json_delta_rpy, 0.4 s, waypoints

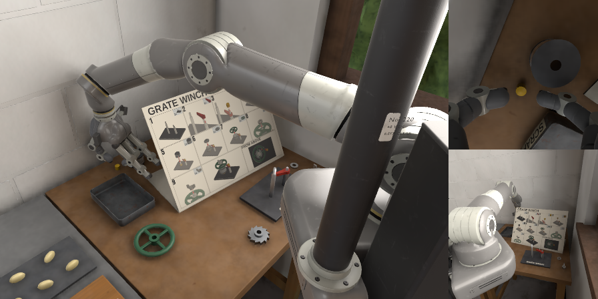R 522 597 25, 5 -3 -100, -39 -92 0, 34, tips 0 -30 158, 30 125 157, 0 27 160, -30 124 158. Base. Camera -357 339 726, 80 -7 -60, -7 -100 2

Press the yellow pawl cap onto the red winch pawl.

{"arm": {"position": {"x": -0.8, "y": -0.7, "z": -17.1}, "rotation": {"roll": 0.0, "pitch": 0.0, "yaw": 0.1}, "grip": 0.13, "thumb": {"thumb_x": 0.0, "thumb_y": 8.0, "thumb_z": 0.0}, "index": {"index_x": 0.0, "index_y": -0.8, "index_z": 0.2}, "middle": {"middle_x": 0.0, "middle_y": -6.9, "middle_z": 0.0}, "ring": {"ring_x": 0.0, "ring_y": 1.2, "ring_z": -0.7}}, "base": {"forward": -0.1, "left": 0.0, "turn_left": 0.0}}
